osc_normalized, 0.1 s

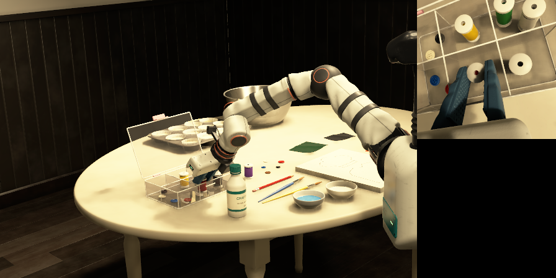R 525 -468 44, 45 -46 -76, -71 -70 0, 27. Camera 435 1200 638, 4 -96 -28, -100 -3 -5

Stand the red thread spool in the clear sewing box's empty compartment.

[0.000, 0.000, 0.000, 0.000, 0.000, 0.000, 0.23]
